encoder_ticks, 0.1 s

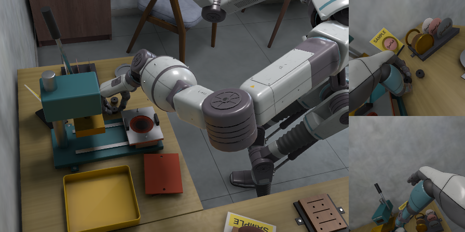R joints 60 29 -9 124 55 -64 63, 716 -92 431, 22 89 -41, 96 -12 25, 119, tips 21 -14 152, 30 130 154, 6 130 155. L joints 109 44 -108 108 -142 64 -91, 742 146 24, -1 0 -100, -99 -11 1, 20, tips 21 -36 153, 34 -76 154, 8 -75 154. Torso joints 455. Camera 621 1085 1017, -7 -68 -73, -100 1 9
2726,2376,1950,3456,2675,1316,2770,119,21,-14,152,30,130,154,6,130,155,3288,2552,821,3278,438,2778,1009,20,21,-36,153,34,-76,154,8,-75,154,455

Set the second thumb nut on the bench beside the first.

2726,2376,1951,3456,2675,1316,2769,119,21,-14,152,30,130,154,6,130,155,3287,2551,821,3278,438,2778,1009,19,21,-35,153,34,-77,154,8,-76,154,455
